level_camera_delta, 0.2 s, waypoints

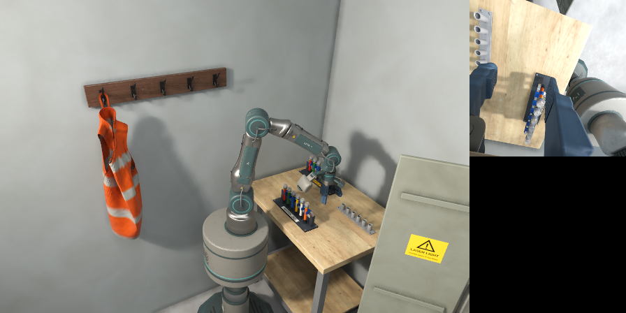R 436 988 1323, 0 100 0, -89 0 -45, 80. Base. Camera 1218, 0 49 87, 100 0 0

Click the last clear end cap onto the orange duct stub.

done
